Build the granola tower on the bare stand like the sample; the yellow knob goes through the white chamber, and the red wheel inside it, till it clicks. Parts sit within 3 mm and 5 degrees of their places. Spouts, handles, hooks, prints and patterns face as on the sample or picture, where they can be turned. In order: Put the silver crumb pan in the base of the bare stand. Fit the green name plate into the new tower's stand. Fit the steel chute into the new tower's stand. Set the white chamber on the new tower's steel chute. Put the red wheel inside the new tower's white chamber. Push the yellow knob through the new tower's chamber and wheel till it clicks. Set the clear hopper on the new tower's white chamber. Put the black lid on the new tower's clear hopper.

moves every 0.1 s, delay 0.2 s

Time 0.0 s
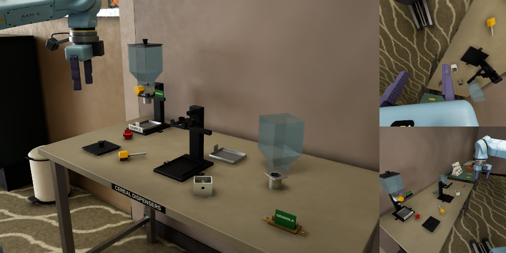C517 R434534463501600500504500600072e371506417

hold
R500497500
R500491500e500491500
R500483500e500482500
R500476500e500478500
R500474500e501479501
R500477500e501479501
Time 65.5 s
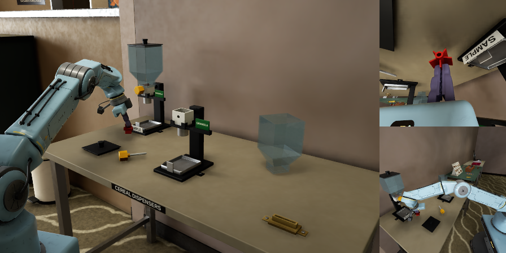C517 R438598580533594501495501600001e414540500

R525468467499490502500
R525470466499491501500
R526472466499491501500
R526472466499492501500e518472464
R527472465499492501500e517474463
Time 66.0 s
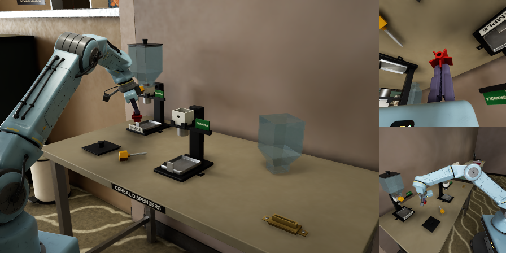C517 R451581563530595506476502597001e423518483

R527473465499491501500e512476464
R527474465499491501500
R528474464500491502500
R528475464500491502500
R529475464499491501500
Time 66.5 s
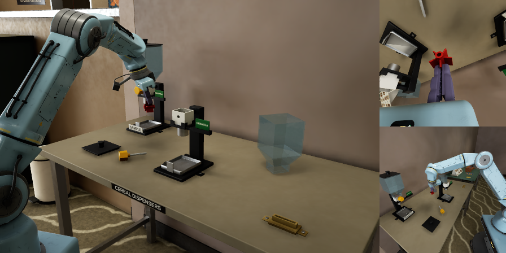C517 R465566544527596509460502592001e430504464

R528476464499490502500
R529478464499489502500
R531482464500487502500
R532486464500486502500
R529493468500486502500
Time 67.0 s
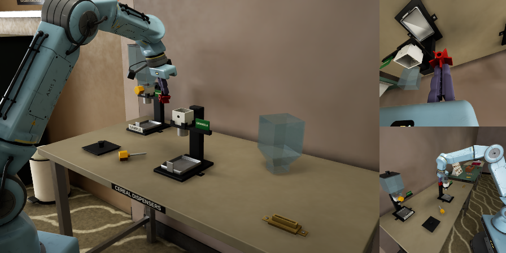C517 R481553524522597513443502582001e434496446

R524499475499486502500
R518505483499489502500
R512508489500491502500
R505512495e509503494
R502513498500498500500
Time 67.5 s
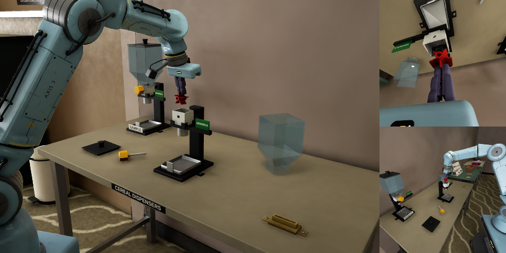C517 R494552509514598517424499565001e440495435

R501509500
hold
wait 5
R499501500
R499502500
R499503500499501499500
